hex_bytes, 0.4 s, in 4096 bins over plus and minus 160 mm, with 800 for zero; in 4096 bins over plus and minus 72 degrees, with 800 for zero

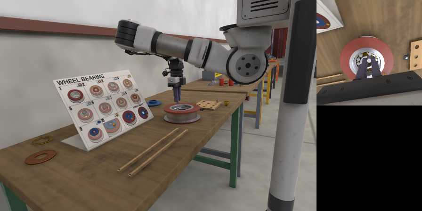R 86 225 962, -1 100 2, 56 -1 83, 13. Base. Camera 324, -2 25 97, 100 7 0

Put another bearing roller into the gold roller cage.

8207738C2800800800E95800800800
